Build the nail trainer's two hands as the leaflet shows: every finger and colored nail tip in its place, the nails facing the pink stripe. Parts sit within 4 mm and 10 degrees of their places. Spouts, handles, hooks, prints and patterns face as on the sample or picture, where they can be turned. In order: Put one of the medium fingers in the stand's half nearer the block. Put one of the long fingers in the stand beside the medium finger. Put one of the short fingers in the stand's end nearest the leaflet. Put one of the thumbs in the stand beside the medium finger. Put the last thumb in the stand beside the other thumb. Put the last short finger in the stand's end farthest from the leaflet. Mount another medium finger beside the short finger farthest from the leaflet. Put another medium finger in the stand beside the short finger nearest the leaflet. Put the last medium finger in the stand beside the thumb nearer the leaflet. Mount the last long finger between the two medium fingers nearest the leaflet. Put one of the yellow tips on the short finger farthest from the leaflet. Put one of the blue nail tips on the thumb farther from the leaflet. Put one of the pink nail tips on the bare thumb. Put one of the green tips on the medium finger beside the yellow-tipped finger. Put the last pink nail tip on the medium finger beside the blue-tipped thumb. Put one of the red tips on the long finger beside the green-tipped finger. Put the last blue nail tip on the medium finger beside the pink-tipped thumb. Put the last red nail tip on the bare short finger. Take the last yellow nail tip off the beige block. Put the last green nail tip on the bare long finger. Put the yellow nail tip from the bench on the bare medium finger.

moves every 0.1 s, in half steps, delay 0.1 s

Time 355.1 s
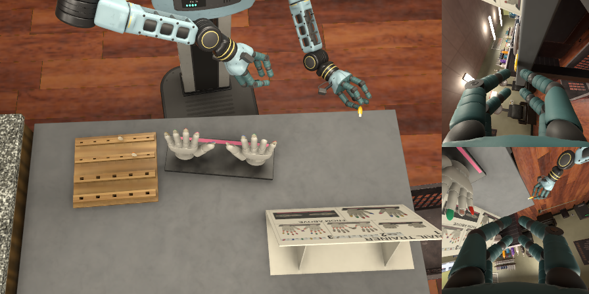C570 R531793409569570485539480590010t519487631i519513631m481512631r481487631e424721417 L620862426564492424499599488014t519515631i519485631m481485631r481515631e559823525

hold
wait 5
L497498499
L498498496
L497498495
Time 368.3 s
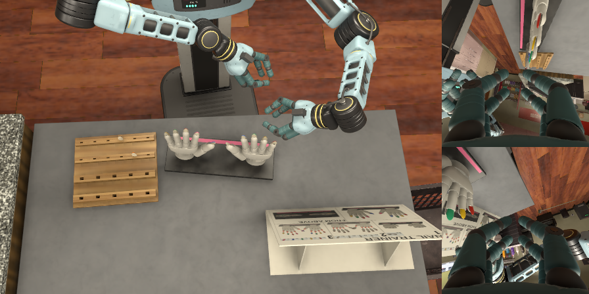C570 R531792409569570485539480590010t519487631i519513631m481512631r481487631e424721417 L538793380425562522486517402027t518522631i519479631m481479631r481521631e596780440

hold
hold
hold
hold
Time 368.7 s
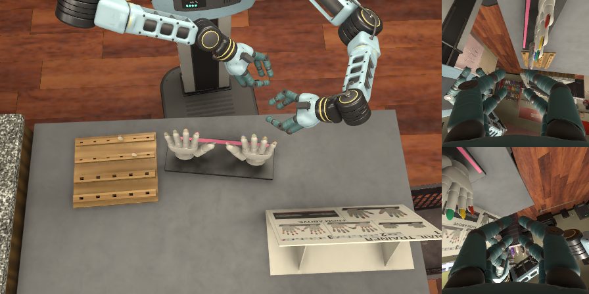C570 R531793409569570485539480590010t519487631i519513631m481512631r481487631e424721417 L539791382425562522485517403030t518523631i519477631m481477631r481522631e597780441

hold
hold
hold
hold
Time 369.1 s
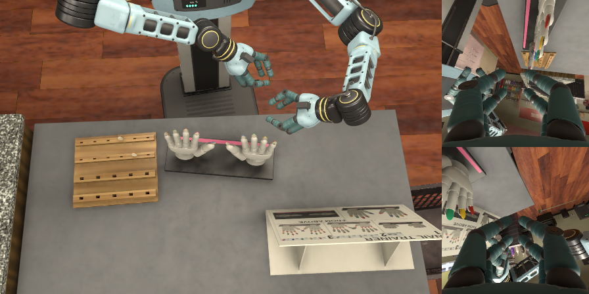C570 R531792409569570485539480590010t519487631i519513631m481512631r481487631e424721417 L539791382425562522485517403030t518523631i519477631m481477631r481523631e597780441

hold
hold
hold
hold
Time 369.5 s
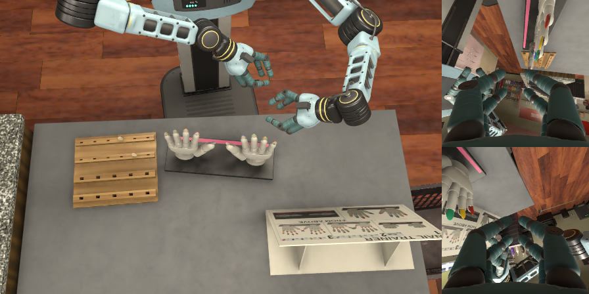C570 R531793409569570485539480590010t519487631i519513631m481512631r481487631e424721417 L539791382425562522485517403030t518523631i519477631m481477631r481523631e597780441

done
